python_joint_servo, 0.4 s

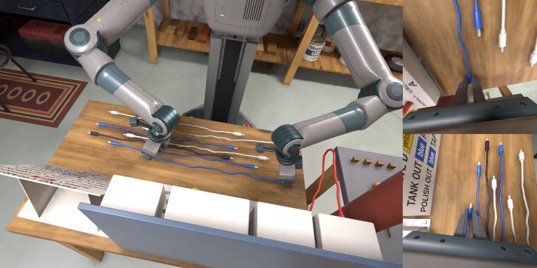R joints 69 34 -96 97 -115 94 -17, 567 -258 16, -5 -34 -94, -99 11 1, 13. L joints 61 37 -84 98 -125 99 -31, 579 277 16, 2 34 -94, -100 7 0, 13. Torso joints 739. Base. Camera 1005 -24 800, -59 -5 -80, -17 98 6
right.servo_j([1.209, 0.598, -1.674, 1.694, -2.014, 1.645, -0.289])
right.gripper.move(0.013)
left.servo_j([1.073, 0.640, -1.475, 1.719, -2.177, 1.726, -0.547])
left.gripper.move(0.013)
torso.move(0.739)
base.move(0.000, 0.000, 0.000)

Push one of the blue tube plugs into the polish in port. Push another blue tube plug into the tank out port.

right.servo_j([1.326, 0.640, -1.661, 1.839, -2.004, 1.668, -0.483])
right.gripper.move(0.000)
left.servo_j([1.102, 0.691, -1.320, 1.792, -2.057, 1.640, -0.478])
left.gripper.move(0.000)
